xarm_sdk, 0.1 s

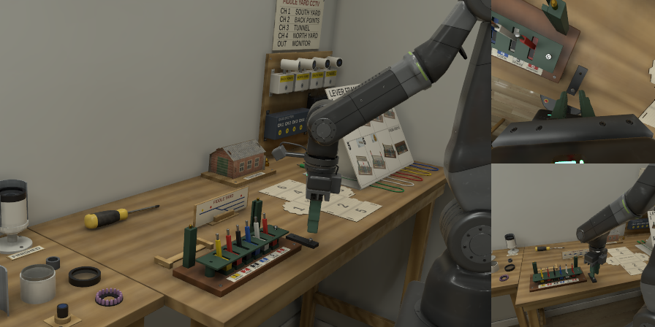R 371 0 49, 1 0 -100, 29 -96 1, 22. Base. Camera 104 1080 486, 36 -89 -28, -92 -39 8
arm.set_servo_cartesian([371.2, -0.3, 48.8, 179.7, -0.3, 16.8])
arm.set_gripper_position(169)
base.move(0.0, 0.0, 0.0)

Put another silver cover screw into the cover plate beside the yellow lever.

arm.set_servo_cartesian([371.6, -0.2, 33.5, 179.7, -0.3, 16.8])
base.move(0.0, 0.1, 0.0)
